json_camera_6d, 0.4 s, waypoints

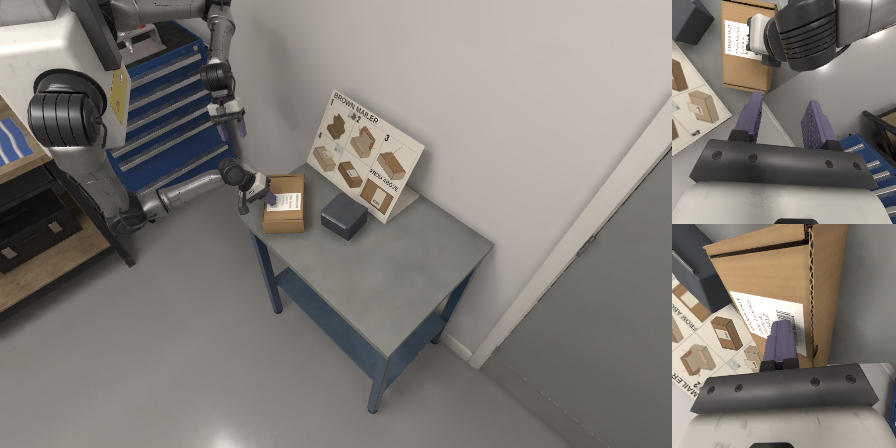R -219 -84 1353, 62 46 63, -78 40 48, 0. L -320 -282 1245, 16 85 50, -99 12 11, 50. Base. Camera 1949, -1 -61 -79
{"right": {"position": [-0.219, -0.084, 1.353], "rotation": [0.030, 0.793, -0.608, -0.781, 0.398, 0.481], "gripper": 0.000}, "left": {"position": [-0.320, -0.282, 1.245], "rotation": [-0.034, 0.514, -0.857, -0.986, 0.122, 0.112], "gripper": 0.050}, "base": [0.000, 0.000, 0.000]}

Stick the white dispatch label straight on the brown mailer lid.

{"right": {"position": [-0.222, -0.094, 1.338], "rotation": [0.030, 0.794, -0.607, -0.782, 0.397, 0.481], "gripper": 0.040}, "left": {"position": [-0.321, -0.282, 1.246], "rotation": [-0.034, 0.514, -0.857, -0.986, 0.122, 0.112], "gripper": 0.050}, "base": [0.000, 0.000, 0.000]}
